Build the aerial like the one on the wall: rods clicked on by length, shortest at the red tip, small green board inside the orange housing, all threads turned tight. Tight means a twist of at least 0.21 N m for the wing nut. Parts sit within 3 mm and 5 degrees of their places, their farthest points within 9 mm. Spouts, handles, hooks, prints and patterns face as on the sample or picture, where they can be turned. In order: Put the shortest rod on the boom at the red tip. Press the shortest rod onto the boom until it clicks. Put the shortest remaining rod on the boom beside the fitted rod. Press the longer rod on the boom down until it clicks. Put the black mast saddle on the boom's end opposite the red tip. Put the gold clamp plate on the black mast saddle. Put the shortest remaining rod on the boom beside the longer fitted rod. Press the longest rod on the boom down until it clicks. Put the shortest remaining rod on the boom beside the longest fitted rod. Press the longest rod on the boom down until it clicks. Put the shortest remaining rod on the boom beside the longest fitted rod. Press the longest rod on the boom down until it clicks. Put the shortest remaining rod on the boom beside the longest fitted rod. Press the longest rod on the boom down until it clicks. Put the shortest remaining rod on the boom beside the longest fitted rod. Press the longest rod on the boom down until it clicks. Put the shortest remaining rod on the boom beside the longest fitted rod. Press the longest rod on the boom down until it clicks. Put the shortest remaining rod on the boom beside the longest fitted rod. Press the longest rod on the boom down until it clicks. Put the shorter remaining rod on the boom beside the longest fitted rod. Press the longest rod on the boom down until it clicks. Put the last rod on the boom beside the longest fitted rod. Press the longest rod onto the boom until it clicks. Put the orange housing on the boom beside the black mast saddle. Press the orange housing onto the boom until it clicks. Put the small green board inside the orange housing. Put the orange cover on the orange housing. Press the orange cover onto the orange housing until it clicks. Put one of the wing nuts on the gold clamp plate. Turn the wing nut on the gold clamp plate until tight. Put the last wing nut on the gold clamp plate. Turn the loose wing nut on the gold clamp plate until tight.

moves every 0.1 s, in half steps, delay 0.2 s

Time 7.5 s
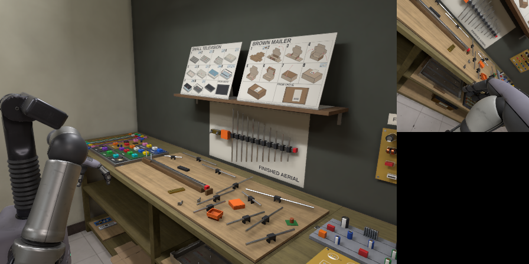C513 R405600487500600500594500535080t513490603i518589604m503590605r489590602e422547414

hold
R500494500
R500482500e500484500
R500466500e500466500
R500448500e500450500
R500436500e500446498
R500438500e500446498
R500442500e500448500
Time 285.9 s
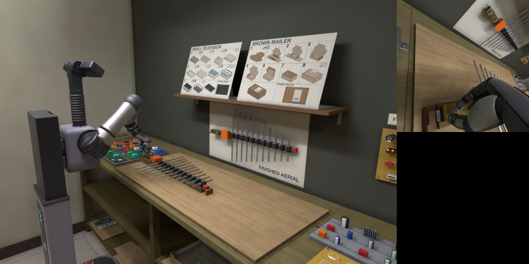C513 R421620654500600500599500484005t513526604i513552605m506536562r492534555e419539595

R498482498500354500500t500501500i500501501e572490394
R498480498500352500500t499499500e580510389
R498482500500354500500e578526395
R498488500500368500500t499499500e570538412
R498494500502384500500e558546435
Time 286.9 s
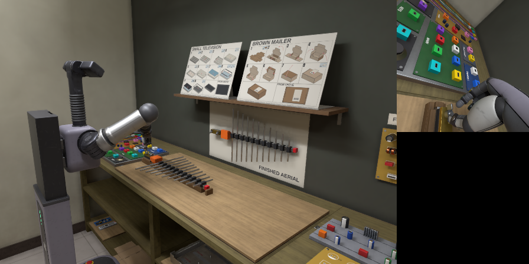C513 R421616653500600499489501599006t513526604i513553606m506536562r492534555e444547563

R498498502500378500500
R498498502500366500500
R496500502502356502500e485564595
R496506500502350502500
R496514500502356502500
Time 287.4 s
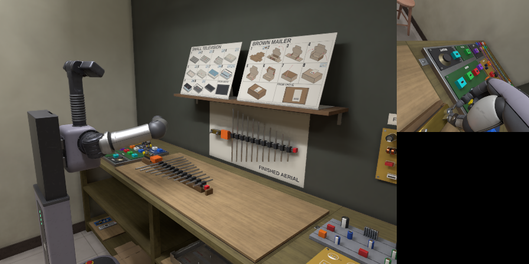C513 R422616653501600499416501555006t513526604i513553606m506536562r492534555e451568568

R496520500500430500500e477522556
R496522500500526498500e512512477
R500518498498606498500
R502508496500640498500
R500500498500644500500e526450396
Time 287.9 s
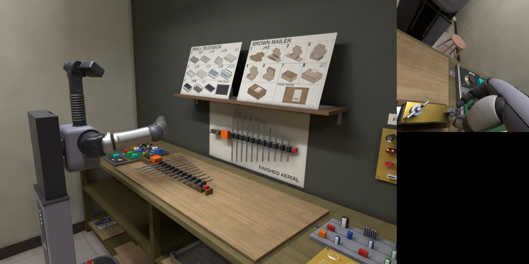C513 R421620654500600500400500506006t513526604i513553606m506536562r492534555e447575584

R496498500502640500500
R496498500502626502500e485398442
R496498500504610500500
R496498500502596502500e435358504
R496498502502590500500i499499499
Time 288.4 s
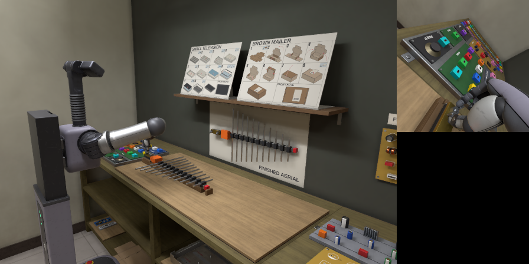C513 R422620654501600499453501588006t512526604i513553606m506536562r492534555e451563565

R498498500500586502500
R498498500500586500500t502501500e395398547
R498498500500586502500i500499500
R498498500500598500500e436462544
R500498502502618500500
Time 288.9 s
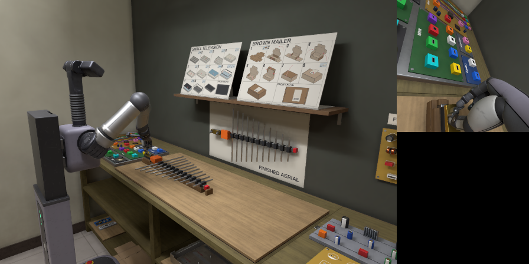C513 R421620653500600499516501599006t512525604i513553605m506536562r492534555e433535570

R500498502502636500500t503501500
R500498502502646498500t502501500
R498498500500650498500e434516588
R496498500500650500500i500499500e452534588
R496500500500624500500t502502500
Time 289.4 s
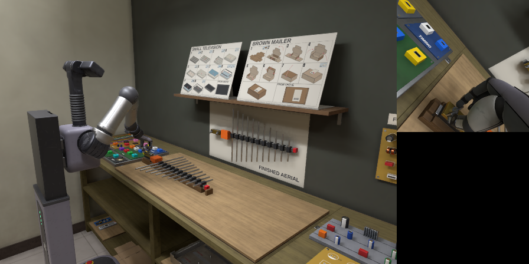C513 R422620654500600500589500546006t513525605i513553605m506536562r492534555e417529583

R496500500500576500500
Rt502502500
Rt502502500
R498498500
hold
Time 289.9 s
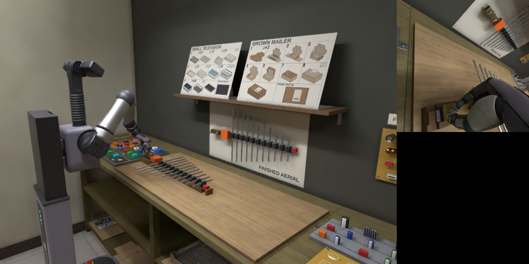C513 R421620653500600500598500481006t513526605i513553606m506536562r492534555e410534596

R498498500500498500500i499498499
R500496500500464500500t501501499e514490477
R500492500500416500500
R500486500500374500500e549468420
R498482498500356500500i499500500e567474404
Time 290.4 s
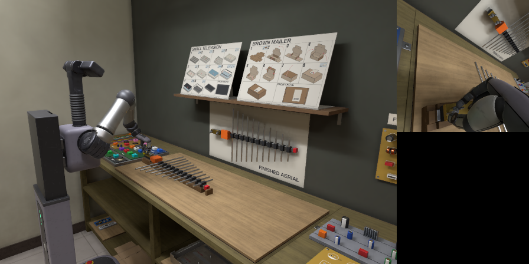C513 R421620654500600500600500491005t513527605i513552605m506536562r492534555e410534595

R498482498500352502500t500499500i500501500e584490397
R498482498500352502500t499499500e590510396
R498486500500364500500e586528411
R498492500502382498500e579542431
R498496500502398498500e579560447
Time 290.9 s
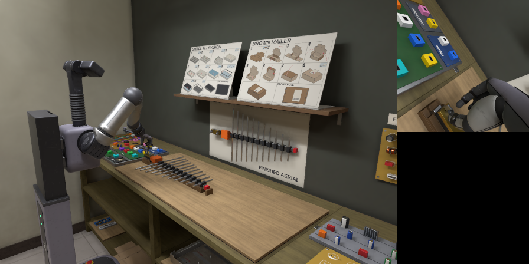C513 R421616653499600499556501583005t513527604i513552605m506536562r492534555e424530576

R500498502502404500500e589588454
R500498502500404500500
R502500500500404500500
R500500500500398498500
R498500500500386500500e542614522
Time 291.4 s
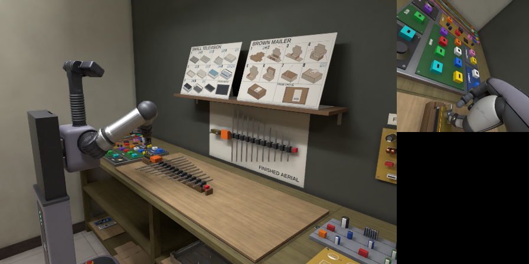C513 R421616654500600499483501599005t513527604i513552605m506536562r492534555e443544564

R498500500500374500500
R498500500502362500500
R498500502502356500500e483562599
R496508502502350500500
R496516502500372502500
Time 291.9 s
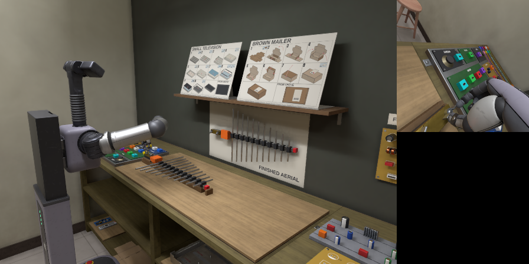C513 R422616653501600499413501549005t513527604i513552605m506536562r492534555e451567570

R496522500500458500500
R498522498500552500500e522506454
R500514496500620498500e541486401
R500506496500642500500e534464393
R498500500500642500500t500499501
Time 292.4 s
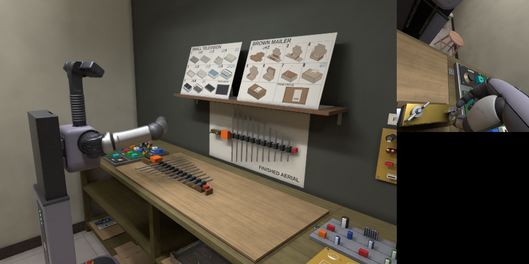C513 R422620654500600500401500512005t513527604i513552605m506536562r492534555e447573583

R496498500502634500500e499420426
R496498500502620500500i500500501
R496498500504606502500e468404477
R498498500502596502500
R498498500502592502500t502501500i499499500e440398519
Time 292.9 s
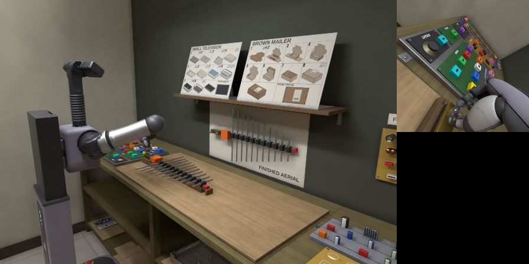C513 R422620653501600499456501590007t512525605i513553606m506536562r492534555e450560564

R498498502500590502500e426400535
R498498502500592500500
R498498502500596500500i500499499
R498498502500614500500t502501499
R498498502502632500500e433474576
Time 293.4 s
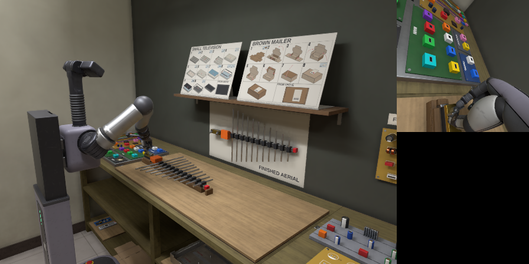C513 R422620653500600499522501597006t512526605i513553606m506536562r492534555e437539568

R500498502502646500500
R498498500502650498500t502501500i500499500e427500596
R498498500500650498500
R496498500500638498500e444528583
R496498500500594500500
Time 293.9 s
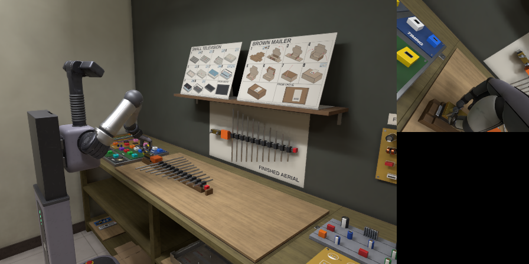C513 R422620654500600500594500533007t512525604i513553605m506536562r492534555e423533585

R496498500500548500500
hold
Ri500498499
hold
R500498500500488500500
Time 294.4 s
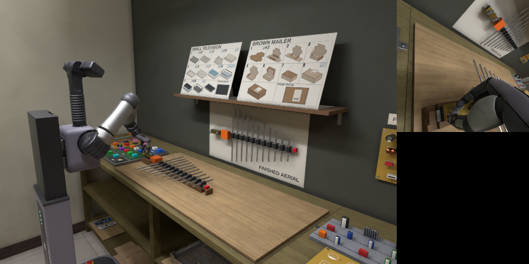C513 R421620654500600500598500481006t513526605i513553606m506536562r492534555e415537596

R500494500500444500500t502502500
R500490500500398500500e538472437
R498484498500366500500e560472411
R498482498500354500500i500501501e576486396
R498482498500350500500t499499500e582504391
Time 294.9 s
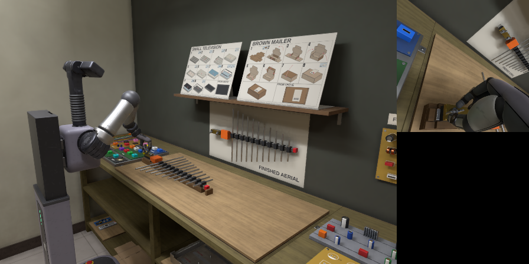C513 R422619654500600500598500518004t514527605i513551605m506536562r492534555e417535591

R498484498500354500500t498499500e582522397
R498488498502370500500e574534414
R498492500502388500500t499499500e564546436
R498496502502398500500e567566452
R500498504500402500500e574592463
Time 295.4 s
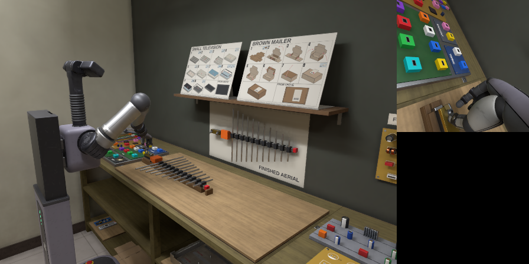C513 R421616653500600499533501594005t513527605i513553606m506536562r492534555e434536570

R502498502500400500500
R502500500500398498500
R500500500502388498500
R498500500502380500500e527602539
R496500500500368500500
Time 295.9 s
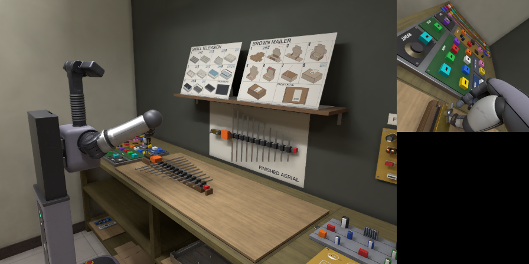C513 R422616653500600499461501592006t513526605i513553606m506536562r492534555e448554563

R496500502500358500500
R496504502502350500500e470550614
R496512502502352502500
R496520500500420502500
R498522500500518500500e510512483
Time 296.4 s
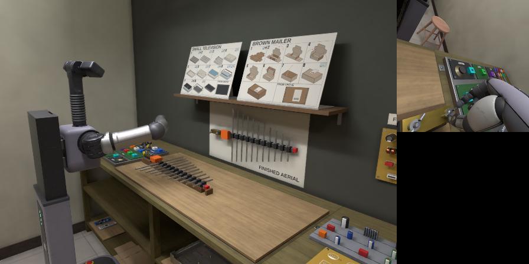C513 R422617654501600500401501515006t513526605i513553606m506536562r492534555e449571577

R500518498500600498500e538496417
R501510494500638498500e540474389
R498502496500642500500e526450396
R498498500500636500500
R496498502502626500500e491414441
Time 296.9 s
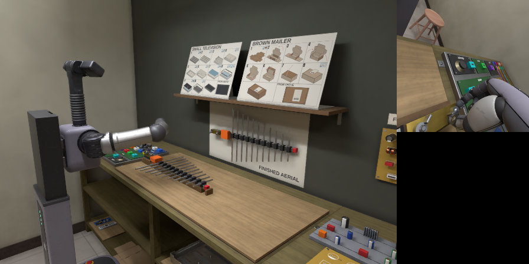C513 R422621653501600500411501545006t512526605i513553606m506536562r492534555e451573575

R496498500502612500500i499499499e479410466
R496498500504602502500
R498498500502596502500t502501500e451400510
R498496500502596502500
R498496500500596500500
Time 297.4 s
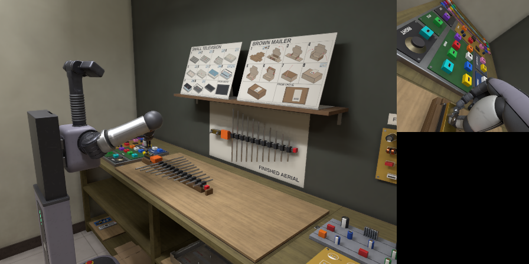C513 R422621653501600500478500597006t512525605i513553605m506536562r492534555e449556563

R498498502500600500500
R498498502500616500500i500498500
R498498502502634500500t502501500
R498496502502646498500
R498498502502650498500i500498499e427494600
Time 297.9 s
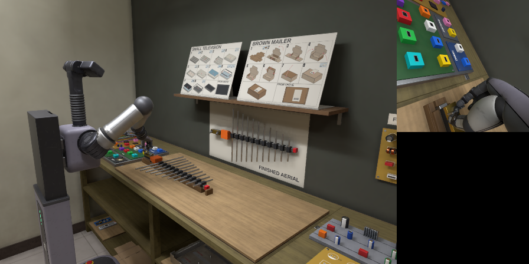C513 R421621653500600499552501586006t512526605i513554606m506536562r492534555e437540571

R498498502502650498500i500498499
R498498500500642500500
R496498500500600500500e463522559
hold
R498498500500516500500
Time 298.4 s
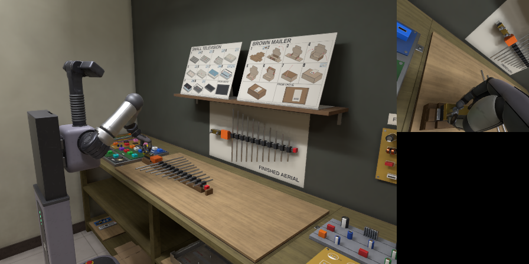C513 R422620654500600500600500494006t513525605i513552605m506536562r492534555e421538592

Rt502501499i500499500
R498500500
R498498500500492500500
R500496500500450500500
R500490500500402500500t501501500e538476439
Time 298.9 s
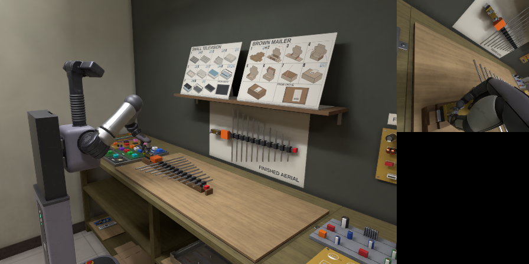C513 R421620654500600500598500481006t513526604i513553605m506536562r492534555e419540595

R500486498500366500500e558476411
R498482498500354500500i500501500e574490394
R498480498500352500500t499500500e578506389
R496480500500354500500e576524392
R498486500502368500500e566534410
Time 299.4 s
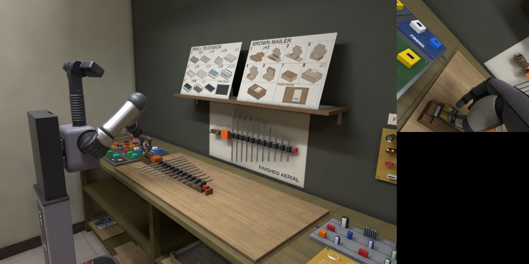C513 R422618654500600499583501556005t514527604i513552605m506536562r492534555e428536583

R498492500502382500500e556544433
R500498500502394500500e555556453
R500498502502400500500e559582465
R500498502502400500500
R500500500500398498500
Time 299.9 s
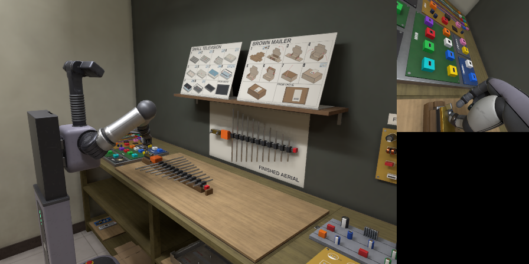C513 R421616653500600499504501600005t513527604i513553605m506536562r492534555e442543565

R500500500500388498500e536604519
R498500502500378498500
R498500502500368500500
R496500502502358502500e488566591
R496504500502352502500
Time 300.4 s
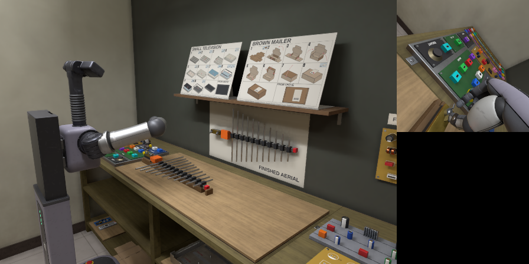C513 R422616653501600499431501572005t513527604i513553605m506536562r492534555e451564565

R496512500502350502500
R496514500500384500500
R496508500500434500500
hold
R500500498500494498500
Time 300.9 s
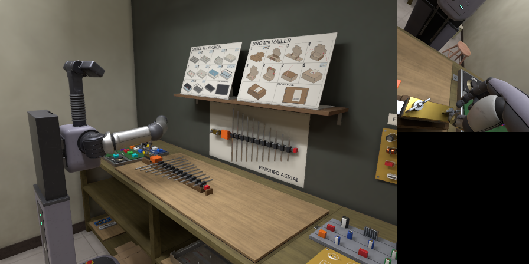C513 R421618654499600500402499481005t513527604i513553605m506536562r492534555e446574586

hold
hold
R498508500500550498500e524504460
R498514500500600498500e544504418
R500514498500638500500e551490386
